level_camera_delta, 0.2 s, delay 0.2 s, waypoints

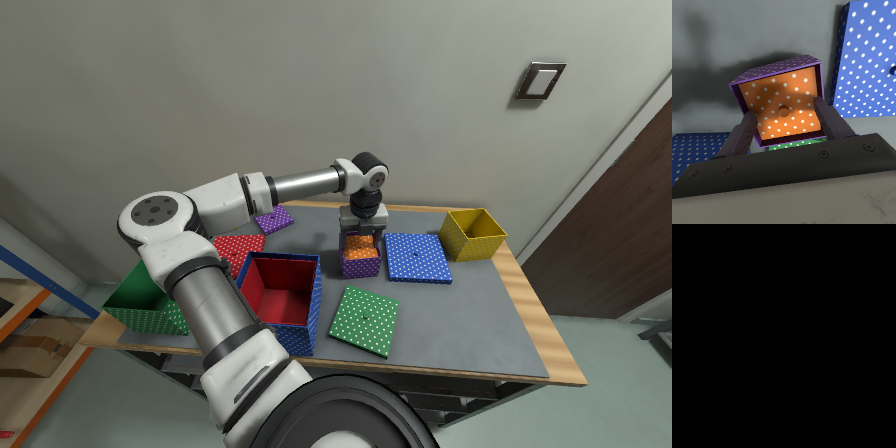R 64 488 432, -1 100 0, 99 1 11, 76. Base. Camera 588, 0 69 72, 100 0 0

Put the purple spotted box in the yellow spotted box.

R527441506500499500505 B500500500
